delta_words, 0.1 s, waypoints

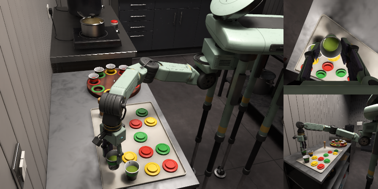R -75 734 643, 0 100 0, -75 0 67, 51. Base. Camera 1657, 3 57 82, 100 -5 0

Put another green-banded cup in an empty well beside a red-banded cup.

R left 12 up 52 away 48 cw 1 close 4 B500500500
